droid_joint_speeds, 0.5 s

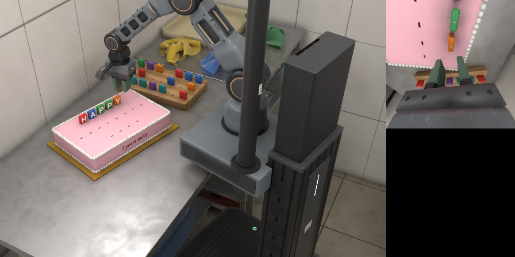R joints -14 34 99 0 47 89, 521 119 132, 1 0 -100, 97 26 1, 28. Torso joints 540. Base. Camera -642 1088 1082, 52 -60 -61, -76 -65 0

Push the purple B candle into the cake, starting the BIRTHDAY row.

[0.44, 0.03, 0.09, 0.00, -0.12, -2.38, 0.70, 0.000, 0.000, 0.000, 0.000]
